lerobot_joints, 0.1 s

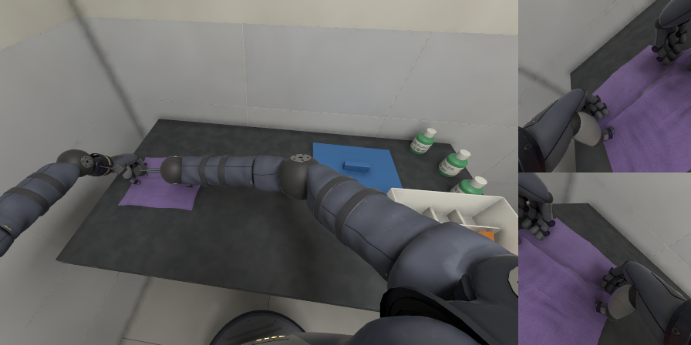R joints 65 -5 -89 58 26 -72 88, 631 92 16, 7 4 -100, 98 -21 6, 25, tips 15 27 124, 21 68 125, 4 67 125, -13 68 122, -27 70 109. L joints 61 39 -72 58 83 -40 -14, 690 266 15, 1 -7 -100, -89 45 -4, 22, tips 15 -29 124, 21 -66 125, 4 -67 125, -12 -63 122, -27 -65 109. Torso joints 699. Base. Head -15 50. Camera 123 -21 606, 62 -17 -77, -26 -97 0
{"right_j1.pos": 65.3, "right_j2.pos": -5.2, "right_j3.pos": -88.6, "right_j4.pos": 57.9, "right_j5.pos": 26.0, "right_j6.pos": -71.8, "right_j7.pos": 88.4, "right_grip.pos": 26, "right_thumb_x.pos": 15.0, "right_thumb_y.pos": 27.5, "right_thumb_z.pos": 123.8, "right_index_x.pos": 21.2, "right_index_y.pos": 67.7, "right_index_z.pos": 125.1, "right_middle_x.pos": 4.3, "right_middle_y.pos": 66.8, "right_middle_z.pos": 125.1, "right_ring_x.pos": -12.6, "right_ring_y.pos": 68.3, "right_ring_z.pos": 121.5, "right_little_x.pos": -27.3, "right_little_y.pos": 70.2, "right_little_z.pos": 109.2, "left_j1.pos": 61.1, "left_j2.pos": 38.6, "left_j3.pos": -71.7, "left_j4.pos": 58.4, "left_j5.pos": 83.3, "left_j6.pos": -40.0, "left_j7.pos": -14.1, "left_grip.pos": 23, "left_thumb_x.pos": 15.3, "left_thumb_y.pos": -28.9, "left_thumb_z.pos": 123.7, "left_index_x.pos": 21.1, "left_index_y.pos": -65.8, "left_index_z.pos": 124.7, "left_middle_x.pos": 3.7, "left_middle_y.pos": -66.6, "left_middle_z.pos": 125.1, "left_ring_x.pos": -12.4, "left_ring_y.pos": -63.1, "left_ring_z.pos": 121.6, "left_little_x.pos": -27.4, "left_little_y.pos": -65.2, "left_little_z.pos": 109.3, "t1.pos": 698.9, "forward.pos": 0.0, "left.pos": 0.0, "turn_left.pos": 0.0, "pan.pos": -15.1, "tilt.pos": 50.0}

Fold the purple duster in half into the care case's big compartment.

{"right_j1.pos": 64.8, "right_j2.pos": -5.5, "right_j3.pos": -89.2, "right_j4.pos": 57.3, "right_j5.pos": 25.1, "right_j6.pos": -71.3, "right_j7.pos": 89.0, "right_grip.pos": 29, "right_thumb_x.pos": 15.0, "right_thumb_y.pos": 24.5, "right_thumb_z.pos": 124.8, "right_index_x.pos": 21.2, "right_index_y.pos": 65.7, "right_index_z.pos": 125.1, "right_middle_x.pos": 4.3, "right_middle_y.pos": 64.8, "right_middle_z.pos": 125.1, "right_ring_x.pos": -12.6, "right_ring_y.pos": 66.3, "right_ring_z.pos": 121.5, "right_little_x.pos": -27.3, "right_little_y.pos": 68.2, "right_little_z.pos": 109.2, "left_j1.pos": 60.7, "left_j2.pos": 38.1, "left_j3.pos": -71.5, "left_j4.pos": 57.5, "left_j5.pos": 83.8, "left_j6.pos": -39.5, "left_j7.pos": -15.1, "left_grip.pos": 24, "left_thumb_x.pos": 15.3, "left_thumb_y.pos": -29.9, "left_thumb_z.pos": 124.7, "left_index_x.pos": 21.1, "left_index_y.pos": -65.8, "left_index_z.pos": 125.7, "left_middle_x.pos": 3.7, "left_middle_y.pos": -64.6, "left_middle_z.pos": 125.1, "left_ring_x.pos": -12.4, "left_ring_y.pos": -64.1, "left_ring_z.pos": 121.7, "left_little_x.pos": -27.4, "left_little_y.pos": -66.2, "left_little_z.pos": 109.3, "t1.pos": 698.4, "forward.pos": 0.0, "left.pos": 0.0, "turn_left.pos": 0.0, "pan.pos": -15.1, "tilt.pos": 50.0}
